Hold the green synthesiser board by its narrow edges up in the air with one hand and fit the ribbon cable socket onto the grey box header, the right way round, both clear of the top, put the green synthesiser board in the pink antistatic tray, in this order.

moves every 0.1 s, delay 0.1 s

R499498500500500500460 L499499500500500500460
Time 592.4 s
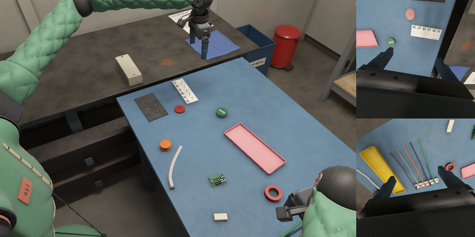C548 R571666306500600500466500594111e498628203 L517659490500600500466500594110e395622520

R497500503500504500460 L497500496500498501460
R495502507500509499460 L495503491499496501460
R492506514500517499461 L493506484499493502460
R488509520500525499500 L491508478499490504460
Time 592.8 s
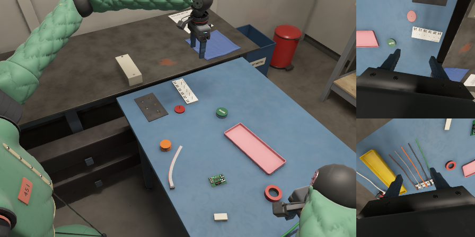C548 R570667308501600500475500597071e499628203 L516661487499600499462500592070e395622520

R486511525500531499500e511498516 L490511471498487505462
R485513527500534499500e512497518 L488513465497484505500
R484513528500535498500e512496519 L486514463496484505500
R484513528500536498500 L486514462496484506500
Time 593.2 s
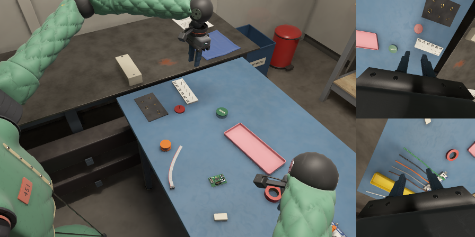C548 R564673319502600499521501598055e501627208 L512666474492600495444499583030e397623519

R483513529500536499500 L486514461495483506500e512504496
R485512528500535499500 L487514462495483505500e512504496
R484513529499536499500 L487515461495483505500e510505497
R484514528499537499500 L487515460494483504500
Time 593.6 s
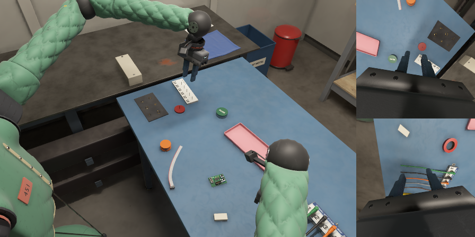C548 R557679331503600497568500573055e505625215 L507673457486598486425499566030e399624518

R484513528499536499500 L488514461494483504500
R483513528499536499500 L488514462494483504500
R483513528499536499500e514497530 L488514461493483503500
R483514527499536499500e513496531 L488514461493483503500
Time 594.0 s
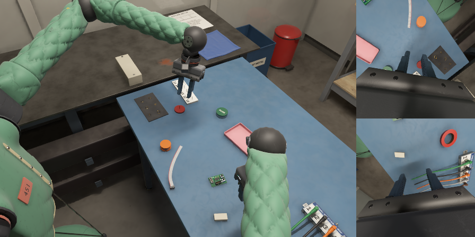C548 R551686343502600494596500528055e510624225 L503680440486596475411498545030e401626518

R483513528499536500500e513498531 L488514460493483502500
R484513528499536500500e513501532 L489514461493483502500
R484513528499537500500e513502532 L489514461493483502500e504508500
R483514528499536500500e512503531 L489514461493483501500e505508499
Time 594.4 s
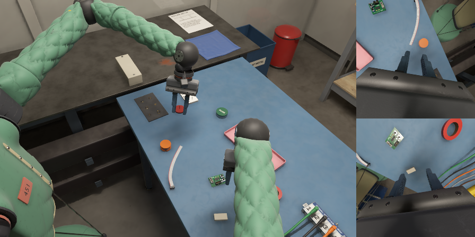C548 R544692355498600491597500474055e515621236 L498687424490592462402498521030e401629519

R483513528499536501500e511503531 L490513460493483500500e505508500
R483513528499535501500e510503530 L490513461493483500500e506509499
R483514529500536501500e509504531 L490514461493483499500e507509499
R484516528500536501500 L491514462493483499500e508509498
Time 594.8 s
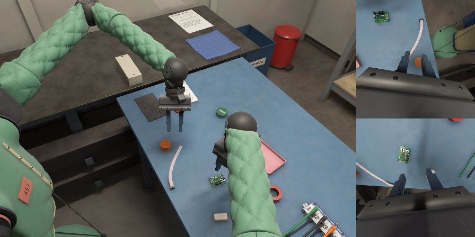C548 R537699368492599492570500428055e518621248 L494693407500588452400498496030e402631519

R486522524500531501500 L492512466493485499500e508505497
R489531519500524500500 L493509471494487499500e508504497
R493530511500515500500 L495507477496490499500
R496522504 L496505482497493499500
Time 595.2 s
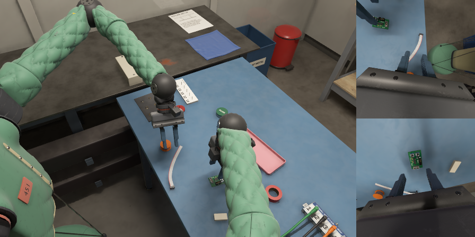C548 R531710378489599496535500406055e521623257 L491699394512583446403498475030e404632518

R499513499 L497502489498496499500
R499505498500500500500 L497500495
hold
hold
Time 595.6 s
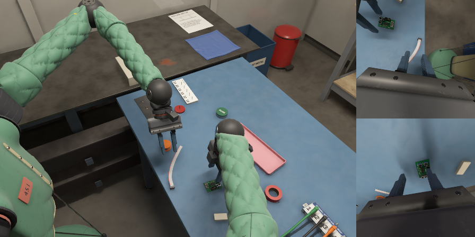C548 R531715378489599496532500405055e522626259 L490700390516582445405498470030e405632518

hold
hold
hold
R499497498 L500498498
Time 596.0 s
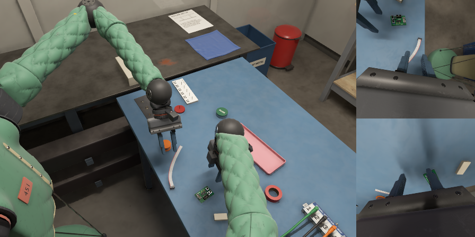C548 R531715378489599496532500405055e522626259 L490700390516582445405498470030e405633518

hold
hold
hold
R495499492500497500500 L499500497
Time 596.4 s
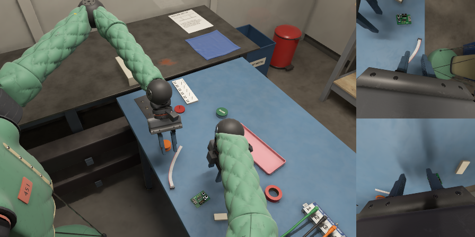C548 R531715378489599496532500405055e522626259 L491700390516582445405498470030e405632518

R489499485500494500500 L498501495
R481498476501490500500 L497501492
R475498469501486500500 L497501491
R473498466500485500500 L497502491
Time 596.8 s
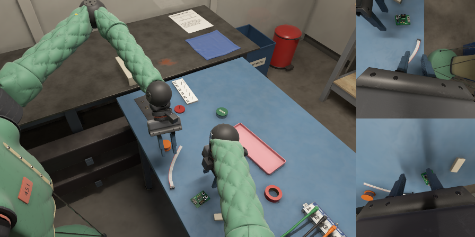C548 R525715371489599495543500410055e521626253 L490701388516582445405498470030e406632517

R474499468499485500500e494502477 L497503492
R480499477500489500500e495500484 L498502494
R487499485500493501500 L499500496
R493499492 L499499498
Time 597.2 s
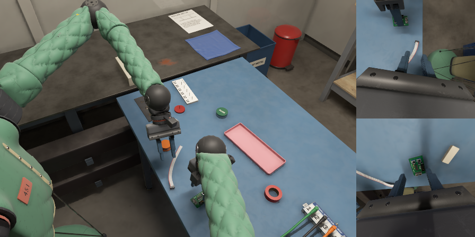C548 R516715359491599493559500419055e518626242 L489702385516582445405498470030e408632516

R498498498500499500500 L499499499
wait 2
R499499499
hold
R499499500 L498498500
hold
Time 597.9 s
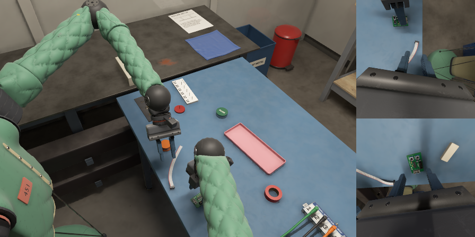C548 R515715357490599493561500420055e517626240 L489702385516582445405498470030e409632516

hold
R499499500
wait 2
R498507498
R498515496
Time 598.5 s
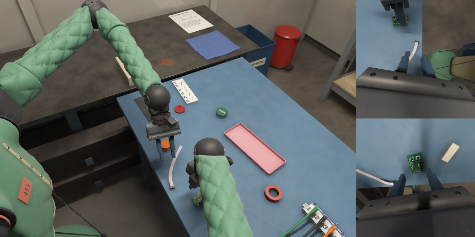C548 R515715358490599493561500420055e517626240 L489702385516582445405498470030e409632516

R498520495
R498520495
R499516497
R499508498500501500500
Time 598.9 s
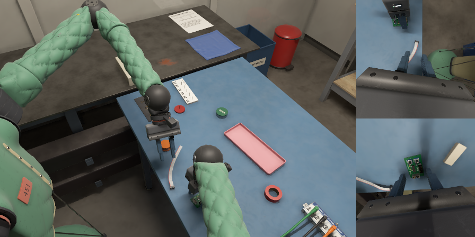C548 R515723356490599493561500420055e518630239 L489702385516582445405498470030e409632516

hold
R499500499500500500460
R499500499500500500460
R499500500500500500460
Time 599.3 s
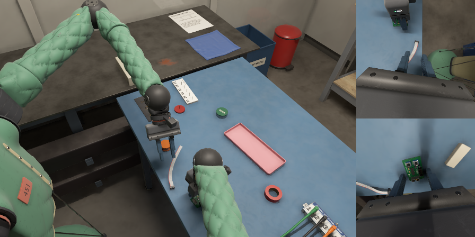C548 R515725356490599493560500420055e518632239 L489702385516582445405498470030e409632516

R499500500500500500461
R499500500
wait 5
R499499500
R499492500
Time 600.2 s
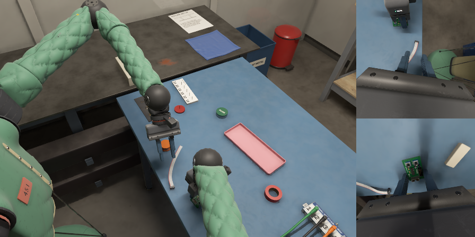C548 R515725356491599493560500420039e518632239 L489702385516582445405498470030e409632516

R499482501e500493505
R502468504500504500500e499486506
R505460510500510500500e499483508
R513459521500520500500e502484518
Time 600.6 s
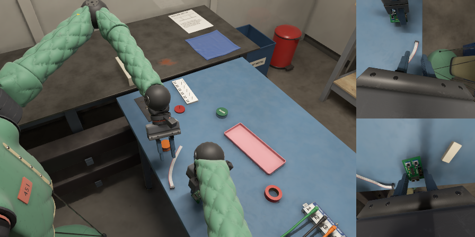C548 R515716357490599493557500418039e517628239 L489702385516582445405498470030e409632516

R519464531500529500500e505486527
R522470535500534500500e506487531
R524473537500535500500e506488533 L499499500
R524473537500535500500e505488533
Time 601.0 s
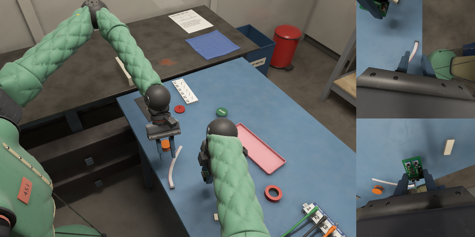C548 R524702370488599498517500401039e518620247 L489702385516582445405498470030e409632516

R523474536500535499500
R524473536500536499500
R524474535501535499500 L499500499
R524474537501536500500 L500507497
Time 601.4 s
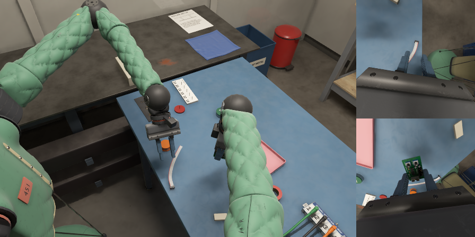C548 R534691386488599504465499406039e519613260 L489702385516582445405498470030e409632516

R524474536500535500500e500486539 L500514495
R523476533500532499500 L502522489
R520478528500528499500 L503525485e523508488
R515483520501522499500 L503522485501499500500e522507488
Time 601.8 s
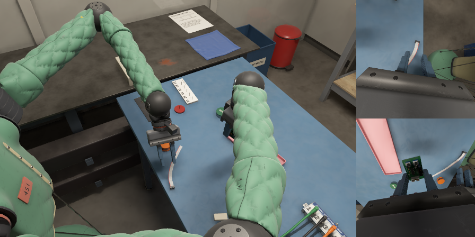C548 R544681402492599509424499435039e518605274 L490710382516582444405498470030e412635515

R509488512501515499500 L502513488
R504494506 L500507493
R500497502500502500500
hold
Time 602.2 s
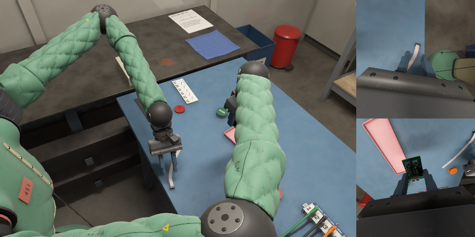C548 R548678407494599511414500450039e517602281 L491715379516582445405498469030e418636512

hold
hold
hold
R500499497 L500499498
L500499497
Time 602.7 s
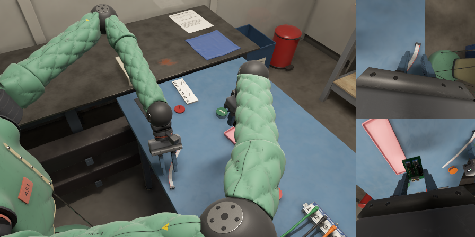C548 R548678407494599510413500450039e517602281 L491715379516582445405498469030e418636512

hold
R499498499
hold
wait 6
L500505493500501499500
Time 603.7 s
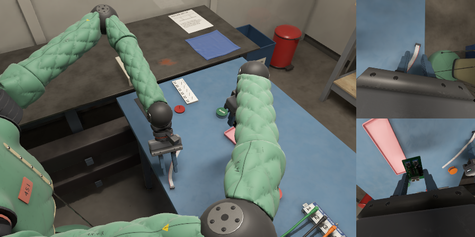C548 R548678407494599510413500450039e517602280 L491715378516582445405498469030e418636511

L501511487501501499500
L502515483501501499500
L502515482501501499500
L501512487501501499500
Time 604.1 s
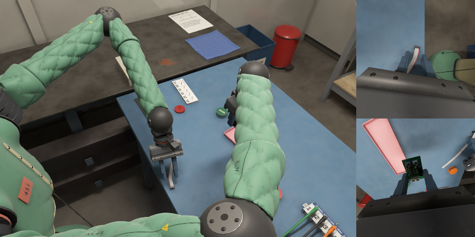C548 R548678407494599510413500450039e517602280 L492720374516582446404499471030e423638509

L500506492
hold
hold
L499499499
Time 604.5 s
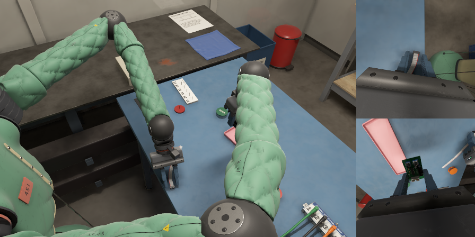C548 R548678407494599510413500450039e517602281 L492723371516583446404500471030e427639506

hold
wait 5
L499499499500500500470
hold
hold
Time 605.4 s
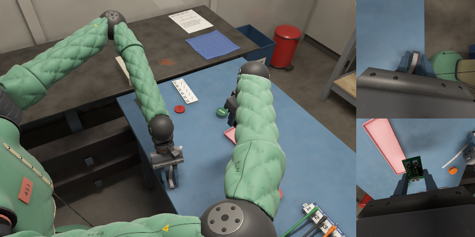C548 R548678407494599510413500450039e517602280 L492723371516583446404500472030e427639506

hold
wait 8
L500498499
L499491499e501497499
L499482499e499492500
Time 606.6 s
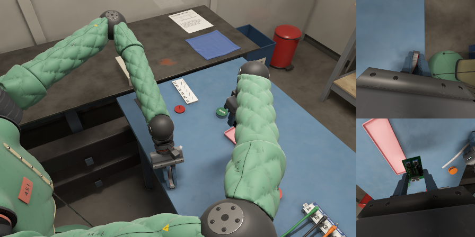C548 R548678407494599510413500450039e517602280 L492723371516583446404500471016e427639506

L500469500e496488501
L503459502e492485504
L510455510500498500500e488487506
L517456520499497500500e483492510
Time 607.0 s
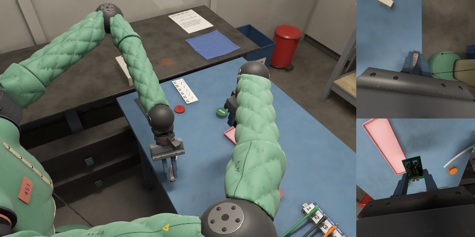C548 R548678407494599510413500450039e517602280 L493709372517583446404501471016e425633507

L523463527498497499500e482498511
L527470532498496499500
L530474535499495500500
L531475535499495499500
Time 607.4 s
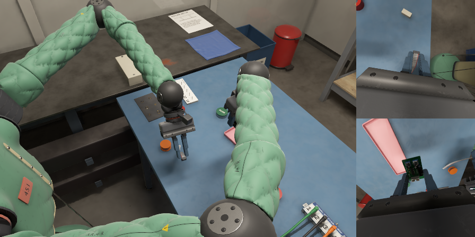C548 R548678407494599510413500450039e517602280 L504694385520581445406500466016e416629511

L531476535499495499500e491502506
L530475535499495499500
L530475535499495499500
L530476535499495499500
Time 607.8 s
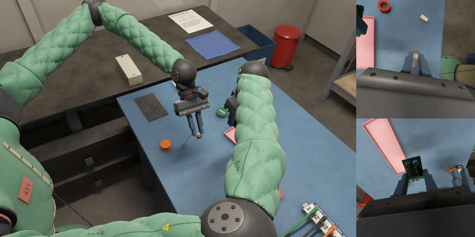C548 R548678407494599510413500450039e517602280 L517684401525580445409500459016e410629515

L531475536498495499500e501503500
L530476534498496499500e504501498
L532476531499496499500
L532479525499495499500
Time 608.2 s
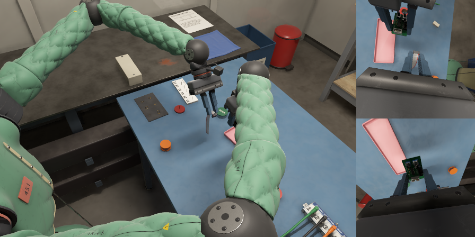C548 R548678407494599510413500450039e517602280 L530674417529578445412500453016e408629516

L528487506
L523496488500498499500
L517501480
R499498498 L510502482
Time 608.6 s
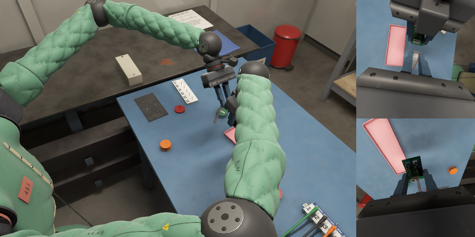C548 R548678407494599510413500450039e517602280 L542671418532577445414500450016e414628513

L504500489
hold
hold
R499499499
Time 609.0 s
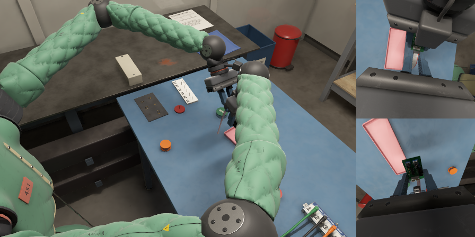C548 R548677407494599510413500450039e517602280 L544671415533577445414501449016e417628510

hold
hold
hold
R499498499
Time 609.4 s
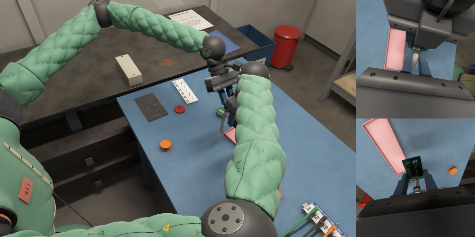C548 R548678407494599510413500450039e517602280 L544671415532577445414501450016e418628510

L499499499e507502496
hold
hold
hold
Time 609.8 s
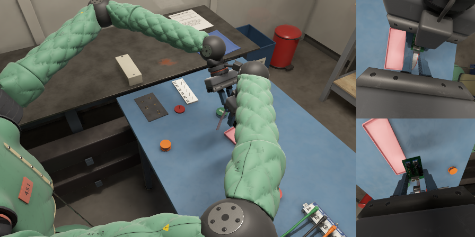C548 R548678407494599510413500450039e516602280 L544671415532577445414501450016e417628510

L502499494499500500500
L504499489498500499500
L504500489
L503501491499500499500
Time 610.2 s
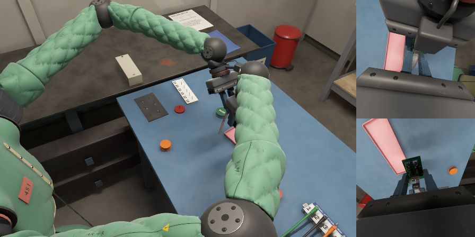C548 R548678407494599510413500450039e516602280 L546672413533576444414500450016e419628510

L501501494
L500501497
L499500499
L499501499
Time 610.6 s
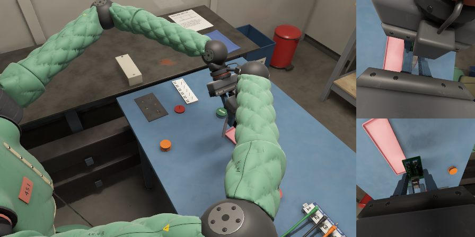C548 R548678407494599510413500450039e517602280 L546673411533575443414500450016e420629509

L499502499
L500503498
hold
L499501498
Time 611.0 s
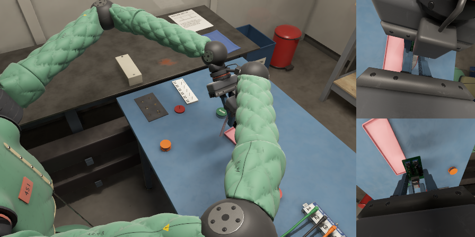C548 R548678407494599510413500450039e517602280 L546674411534575443414500450016e420630509

hold
hold
L500504498
L500507497
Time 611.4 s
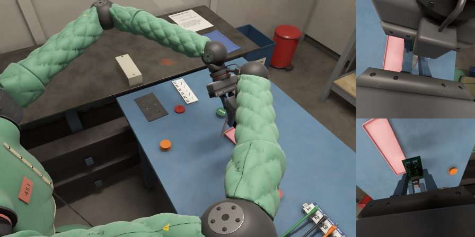C548 R548678407494599510413500450039e517602280 L546674411534575443414500449016e420630509

L500510497
L500511497
L500511497
L500512497501500501500
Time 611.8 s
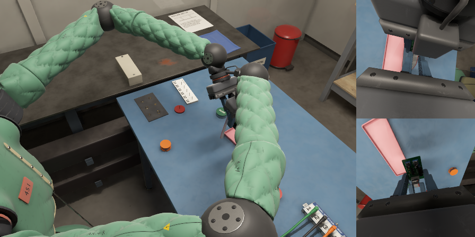C548 R548679407494599509413500450039e517602281 L547676411534574443414500449016e420631509

L500510497
L500508497e510502494
L499501498
L499495499
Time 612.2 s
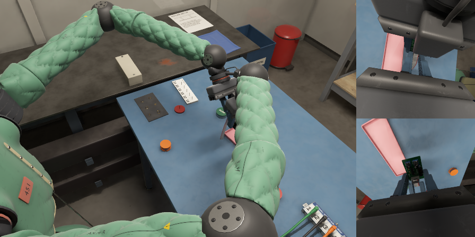C548 R548680407494599509413500450039e517603281 L547676411534574442414500450016e420632510

L499493499
L499494499
L499496499
hold
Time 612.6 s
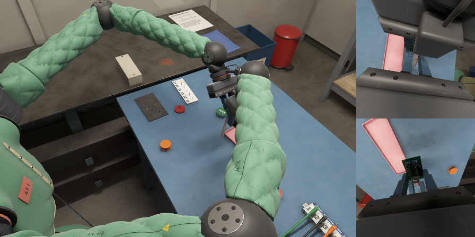C548 R548677407494599510413500450039e517602280 L546674411534575443414500449016e420630509

hold
hold
hold
hold
hold
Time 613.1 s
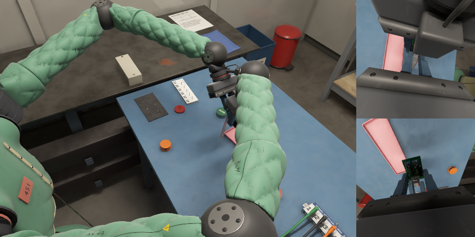C548 R548677407494599511413500450039e517602280 L546674411533575443414500449016e420630509

hold
hold
L499497499
L499497499500500500511
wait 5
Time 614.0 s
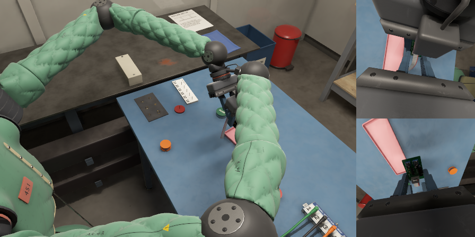C548 R548678407494599510413500450039e517602280 L546674411533575443414500449027e420629509

hold
hold
L499498499
L497493502
L494487507
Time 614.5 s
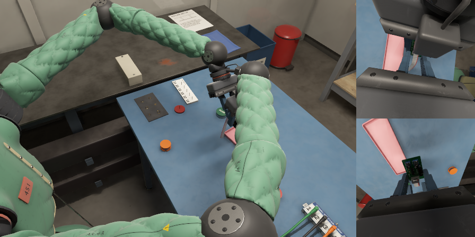C548 R548678407494599510413500450039e517602280 L546674411533575443414500449027e420630509

L490480515
R500498500 L487476521
R505498505500499500500 L485476523e487498507
R511498511500497500500 L485479523e486498507
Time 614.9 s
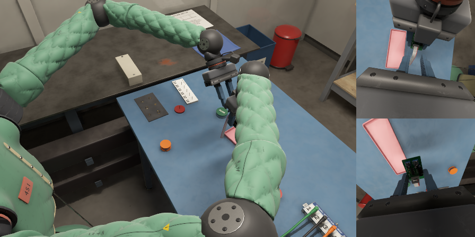C548 R548677407494599510414500450039e517602280 L542665419534575443414500449027e414628512

R521498519500496500500 L489483518
R528498525500495500500 L493490511
R534504526500494500500 L497495504
R536513520500494499500 L499497500
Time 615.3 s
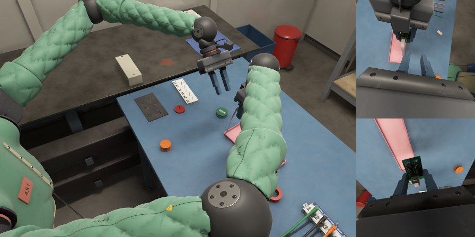C548 R558677417492599509417499444039e518606291 L538660426534575443414500449027e407627515

R531524504501496499500
R524535488
R519540477
R517542475
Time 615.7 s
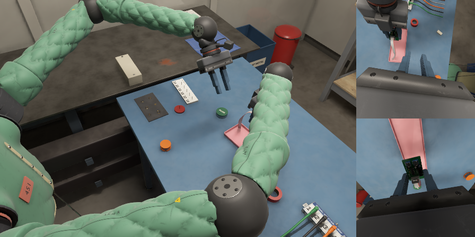C548 R571690418492599510420499440039e520616298 L538660426533575443414500449027e407626515

R516543476e508529498
R516541477e507527500 L499499499
R515538479
R513533480 L499499499
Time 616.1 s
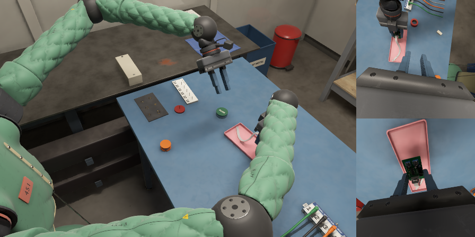C548 R578708408492599510420500440039e523625293 L538660426533575443414500449027e407626516

R509525484
R505514490
R502506495
hold
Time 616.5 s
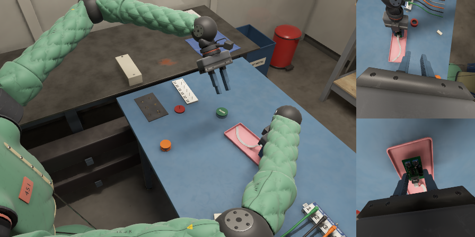C548 R582718403492599510420500440039e525631290 L538660426533575443414500450027e407626516

hold
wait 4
R499498500
hold
L499498498
